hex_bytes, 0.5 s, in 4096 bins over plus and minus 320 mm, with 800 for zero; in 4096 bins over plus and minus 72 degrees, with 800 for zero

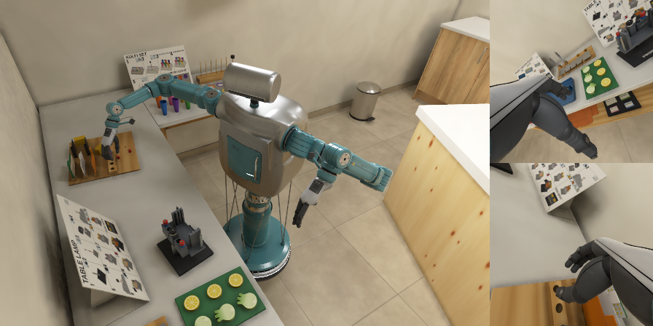R -615 1007 1199, 0 100 -1, -33 0 -94, 40, tips 15 19 124, 24 74 126, 7 74 126. L 228 827 701, 0 100 0, 65 0 76, 96, tips 15 12 123, 21 -106 124, 4 -106 125. Base. Camera 1129, 2 66 75, 100 -3 0

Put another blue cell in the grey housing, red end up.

6686F684B7FF7FE83C952800800800800800800800800800800800800800800800000800800800800800800800800800800800800
